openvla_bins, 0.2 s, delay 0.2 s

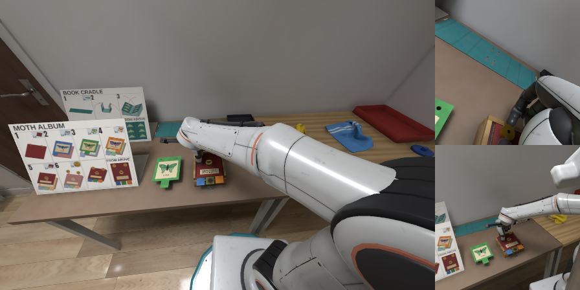R -78 52 711, 0 71 71, 11 -70 70, 11, tips 26 44 154, 25 88 156, 9 63 89, -14 60 80, -31 60 73. Base. Camera 594, 0 -71 -70

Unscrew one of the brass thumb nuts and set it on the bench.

127 129 128 127 183 182 24 128 128 128 129 128 127 128 128 128 128 128 128 128 128 128 128 128 128
